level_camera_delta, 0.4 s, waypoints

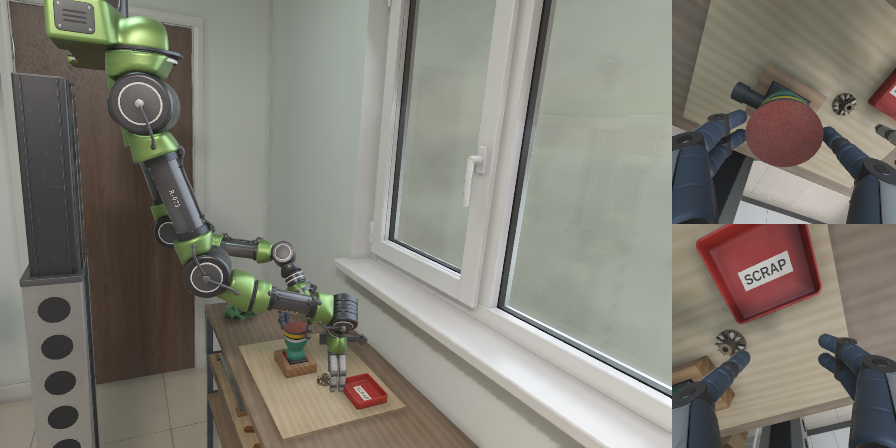R 35 671 1076, 0 100 0, 17 0 -99, 75, tips 0 -46 145, 12 45 147, -12 46 147. L -86 617 1243, 0 100 -1, 75 0 -66, 80, tips 0 49 145, 12 -48 147, -12 -48 146. Base. Camera 1526, 1 22 98, 100 -6 0

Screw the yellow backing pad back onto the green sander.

R500500500500500500501t500499500i500500500m500500500 L500502500500500500490t500495500i500505500m500505500 B500500500
